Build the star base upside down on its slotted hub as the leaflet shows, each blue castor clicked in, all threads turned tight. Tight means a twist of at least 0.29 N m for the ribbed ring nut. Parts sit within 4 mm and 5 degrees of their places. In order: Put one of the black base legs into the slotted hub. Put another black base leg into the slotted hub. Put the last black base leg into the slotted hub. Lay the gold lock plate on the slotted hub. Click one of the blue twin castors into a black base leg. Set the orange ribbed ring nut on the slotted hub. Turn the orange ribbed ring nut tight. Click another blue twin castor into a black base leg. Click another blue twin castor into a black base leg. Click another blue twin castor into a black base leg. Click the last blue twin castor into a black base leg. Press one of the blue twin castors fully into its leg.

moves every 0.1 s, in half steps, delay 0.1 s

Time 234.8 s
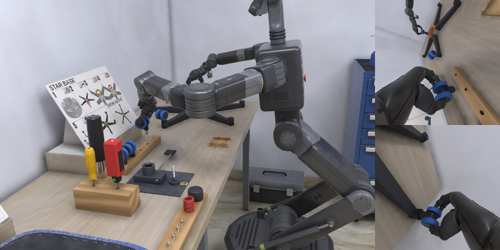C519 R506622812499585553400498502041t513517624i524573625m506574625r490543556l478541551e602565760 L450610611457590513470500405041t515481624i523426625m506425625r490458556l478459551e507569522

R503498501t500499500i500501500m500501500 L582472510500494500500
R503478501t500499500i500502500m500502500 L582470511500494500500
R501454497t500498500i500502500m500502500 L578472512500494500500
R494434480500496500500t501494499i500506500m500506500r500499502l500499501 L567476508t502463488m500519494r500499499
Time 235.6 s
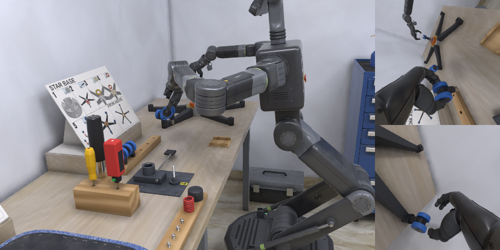C519 R504610805496585553400498496059t514509624i524582625m506583625r490541559l478540554e604562760 L477600615456589511477500403041t514481624i523426625m506425625r490457556l478459551e514565514

R464496395497478499500r500500502l500500502
R465496397497478499500m500500501r500500502e481494498 L502498499
R465496397499478498500r500500502
R464494395498478501500r500500502l500500502
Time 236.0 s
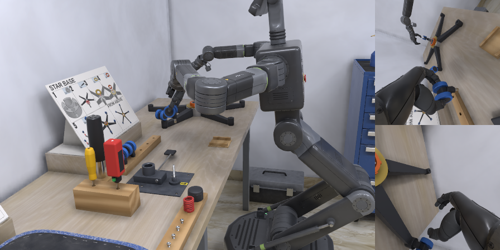C519 R495609783489586550402499480058t515510624i524583625m506583625r490541564l478539557e601562760 L479600615457589511477500403041t514481624i523426625m506425625r490457556l478459551e515563513

R465498397497476499500
R466496398497476499500r500499501 Lt504463488
R466496398499478498500r500499501
R466496398500478500500l501500500e455496492
